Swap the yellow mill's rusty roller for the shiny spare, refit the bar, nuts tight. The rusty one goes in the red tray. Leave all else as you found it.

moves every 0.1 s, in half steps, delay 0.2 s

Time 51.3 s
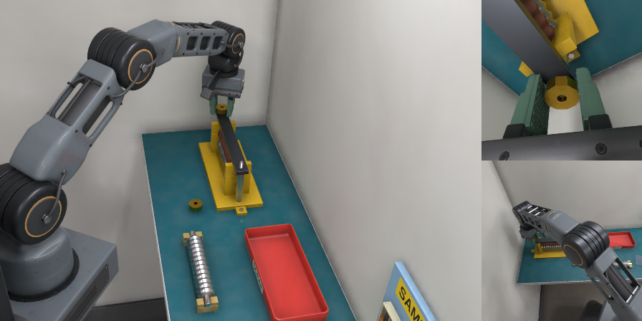C537 R499693556500600501400500506030e452625488

R500500500498380499500
R500500500500380497500
R500500500500380497500
R500500500501378498500
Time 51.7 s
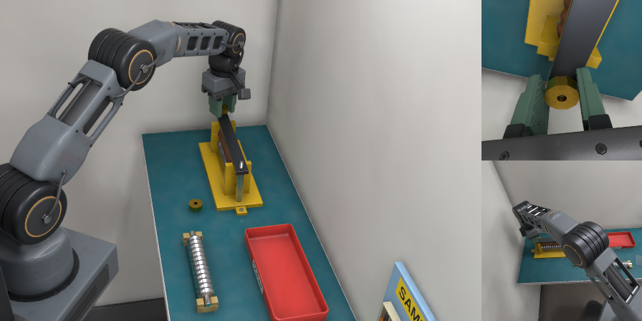C537 R499693556499600500430500428030e452626489

R498500499500380500500
R498500499500380500512
R498500499500380500500
R498500499500388500500
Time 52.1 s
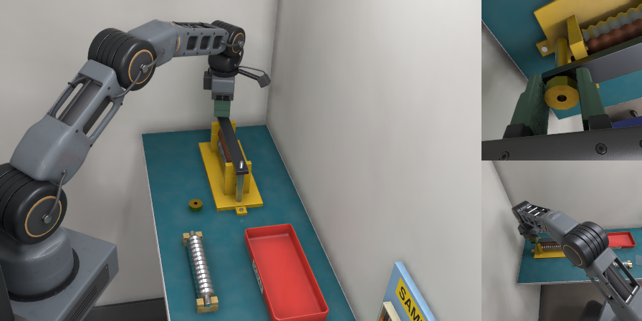C537 R499693557500600500510500401030e452626489

R498500499500428500500
hold
R500498500500496500500
hold
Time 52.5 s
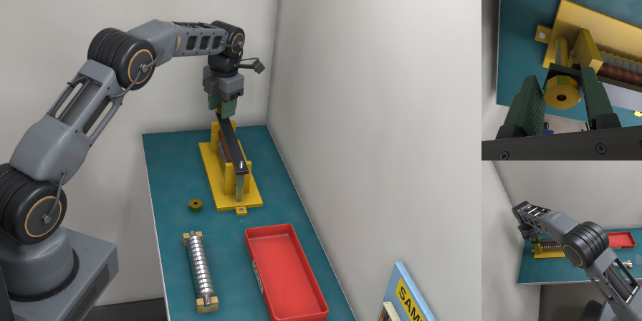C537 R499693556500600500568500426042e452625489

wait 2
R500502500500548500500
R501502498500596500500
R501500498500618500500
R502498501501620498500
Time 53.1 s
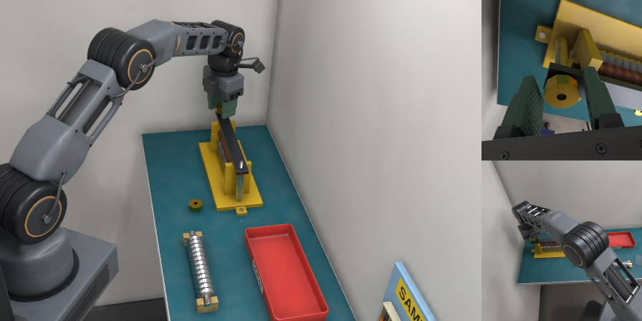C537 R499693556500600500559500419042e452625489

R499500502501620498500
R500500500500620500500
R500500500502618501500
R500500500502620501500
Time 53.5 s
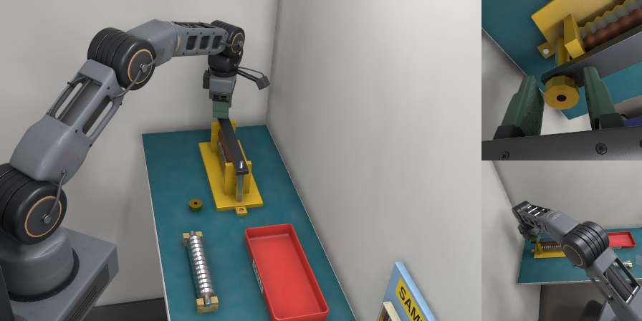C537 R499693556501600500477500403042e452625489

R500500500500620500500
R500500500500620500500
R500500500500620500500
R500500500500620500500
